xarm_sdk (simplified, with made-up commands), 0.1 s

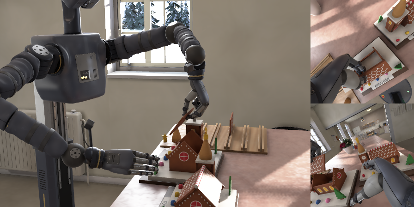R 533 -235 1024, 13 89 -44, 98 -4 20, 96, tips 15 -12 123, 21 106 124, 4 106 125, -13 107 122, -28 104 102. L 564 32 1121, -56 -12 -82, -80 -19 57, 1, tips 15 -38 124, 24 -53 125, 6 -54 125, -10 -42 56, -22 -42 51. Base. Camera 1211 -1238 1480, -51 83 -22, 85 52 -2
right.set_servo_cartesian([533.3, -234.6, 1023.9, 155.9, -60.9, 108.9])
right.set_gripper_position(850)
right.move_thumb(15.0, -12.0, 123.1)
right.move_index(21.1, 105.7, 124.2)
right.move_middle(4.0, 106.4, 125.3)
right.move_ring(-12.5, 106.7, 121.6)
right.move_little(-28.1, 104.4, 102.2)
left.set_servo_cartesian([563.9, 31.7, 1120.7, 145.1, 0.7, -76.7])
left.set_gripper_position(7)
left.move_thumb(14.9, -37.6, 123.8)
left.move_index(24.2, -53.2, 125.3)
left.move_middle(5.9, -53.7, 125.0)
left.move_ring(-9.8, -42.3, 56.1)
left.move_little(-22.0, -41.9, 50.7)
base.move(0.0, 0.0, 0.0)

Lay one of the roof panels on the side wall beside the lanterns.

right.set_servo_cartesian([533.0, -234.6, 1024.1, 155.8, -60.9, 109.0])
right.move_index(21.1, 105.6, 124.3)
right.move_ring(-12.6, 106.7, 121.6)
left.set_servo_cartesian([552.9, 25.9, 1078.0, 144.8, 0.0, -74.9])
left.set_gripper_position(4)
left.move_thumb(17.5, -57.6, 115.9)
left.move_index(21.6, -43.5, 121.3)
left.move_middle(5.9, -44.7, 120.6)
left.move_ring(-9.8, -42.5, 56.0)
left.move_little(-21.5, -41.5, 50.9)
